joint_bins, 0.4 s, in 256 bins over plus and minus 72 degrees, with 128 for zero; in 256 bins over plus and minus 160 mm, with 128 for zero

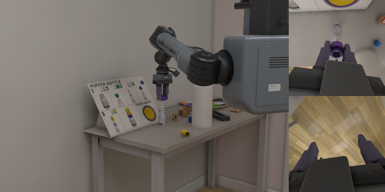R joints -24 145 22 83 -83 50 109, 483 -437 360, 0 0 -100, 0 -100 0, 94. L joints 109 7 -123 53 -78 33 152, 636 148 155, 0 0 -100, 32 -95 0, 32. Torso joints 467. Base. Camera -1174 918 510, 92 -34 -17, -35 -94 0

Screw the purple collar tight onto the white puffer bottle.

128 128 128 128 128 128 128 255 127 128 128 128 129 127 128 75 128 128 128 128
